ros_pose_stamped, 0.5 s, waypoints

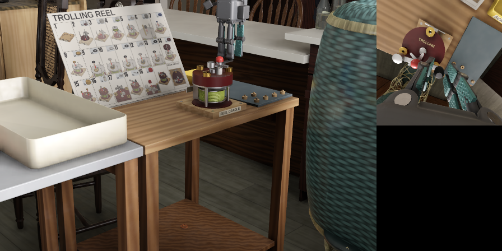R 568 -148 167, 0 0 -100, 7 -100 0, 32. Camera -363 1101 473, 62 -71 -33, -75 -66 1
pose: {position: {x: 0.5679, y: -0.1478, z: 0.1669}, orientation: {x: 0.999, y: 0.033, z: 0.002, w: 0.000}}
gripper: {position: 0.0325}

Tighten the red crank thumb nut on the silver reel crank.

pose: {position: {x: 0.5662, y: -0.1479, z: 0.1664}, orientation: {x: 1.000, y: 0.020, z: 0.001, w: 0.000}}
gripper: {position: 0.0139}
